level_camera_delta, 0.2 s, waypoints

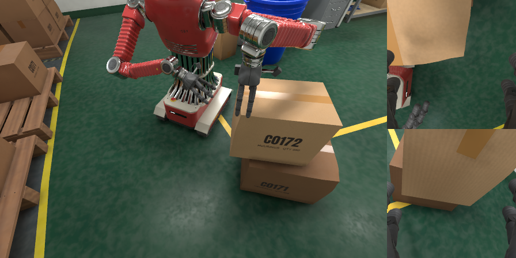R 59 554 682, 80 48 -37, -18 -40 -90, 126, tips 18 -74 147, 18 74 147, -18 74 147, -18 -74 147. L 172 438 505, 4 100 2, -26 3 -97, 126, tips 18 74 146, 18 -74 146, -18 -74 147, -18 74 147. Camera 1092, -3 77 64, 100 4 0

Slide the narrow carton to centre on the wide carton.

R494495510499501500500t500501500i500500500m500500500r500500500 L458530520496499493500t500500500m500500500r500500500
